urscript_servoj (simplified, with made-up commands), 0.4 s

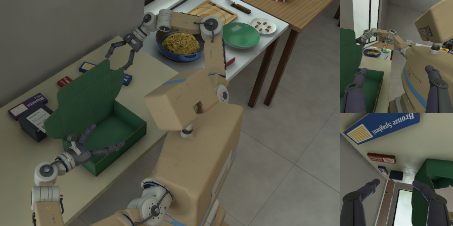R joints -30 125 32 87 -18 49 -12, 520 -313 163, 37 69 -62, -92 34 -17, 74, tips 0 -46 146, 0 45 147. L joints 134 66 -124 122 17 54 -151, 283 121 272, -29 -95 -7, -93 27 23, 126, tips 0 75 146, 0 -74 147. Torso joints 310. Base. Camera -191 775 1310, 24 -62 -75, -89 -44 7
right: servoj([-0.5289, 2.1809, 0.5543, 1.5220, -0.3198, 0.8591, -0.2179])
right: rq_move(106)
right: set_thumb([0.000, -0.046, 0.146])
right: set_index([0.000, 0.045, 0.147])
left: servoj([2.3313, 1.1568, -2.1653, 2.1310, 0.3052, 0.9453, -2.6301])
left: rq_move(0)
left: set_thumb([0.000, 0.075, 0.146])
left: set_index([0.000, -0.074, 0.147])
set_torso([0.310])
set_base([0.000, 0.000, 0.0000])

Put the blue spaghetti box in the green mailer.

right: servoj([-0.5862, 2.4095, 0.5864, 1.4052, -0.5537, 0.7598, 0.2476])
set_base([0.000, 0.000, -0.0001])
